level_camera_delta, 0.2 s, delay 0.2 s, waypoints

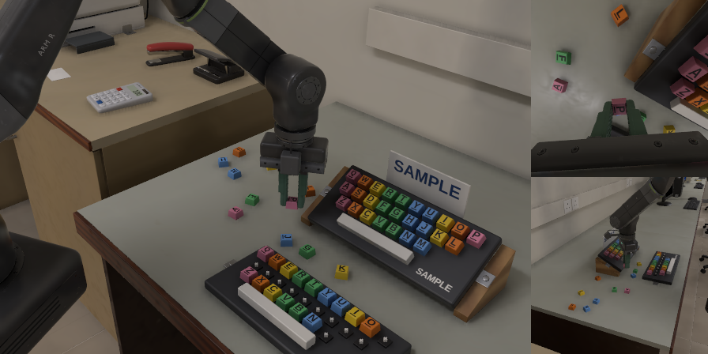R 50 580 857, 0 100 0, 98 0 -22, 20. Base. Camera 654, 0 53 85, 100 0 0

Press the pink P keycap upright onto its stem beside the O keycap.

R550500340500441500480 B500500500
